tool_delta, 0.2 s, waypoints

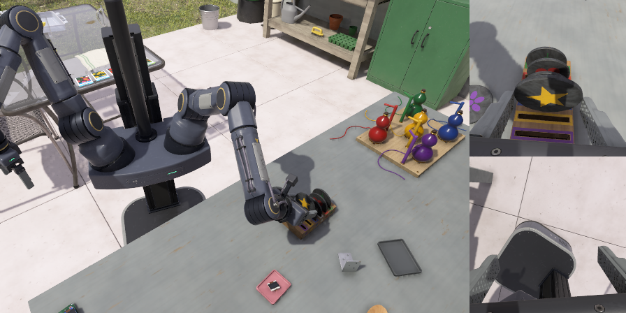R -689 729 680, 0 100 0, -86 0 51, 110. L 207 757 592, 62 59 52, 64 0 -77, 74. Base. Camera 1663, 0 68 73, 100 0 0

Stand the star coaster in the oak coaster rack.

R500500500 L497500501500501501491
